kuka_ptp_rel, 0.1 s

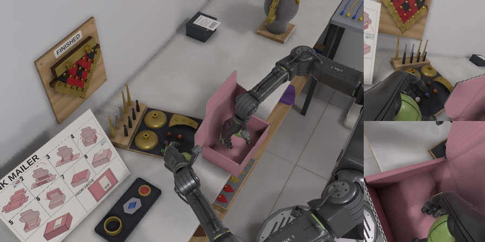R joints 86 14 -94 91 76 -81 50, 438 7 31, -38 -26 -89, 80 40 -45, 55, tips 15 11 125, 21 79 125, 4 83 125, -13 84 121, -28 85 109. L joints 51 57 -52 94 94 -37 35, 567 189 108, 2 -79 -62, -100 0 -4, 50, tips 15 -14 124, 21 -80 125, 4 -79 126, -12 -80 122, -27 -82 109. Torso joints 326. Base. Camera 146 877 1262, 34 -53 -77, -85 -53 0

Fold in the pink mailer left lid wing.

R: GRIP(65.7)
R: SET_index({index_x 0.1, index_y 1.1, index_z -0.2})
L: PTP_REL {A1 1.82, A2 -1.89, A3 -0.52, A4 -1.23, A5 -1.54, A6 -0.87, A7 1.60}
L: GRIP(50.0)
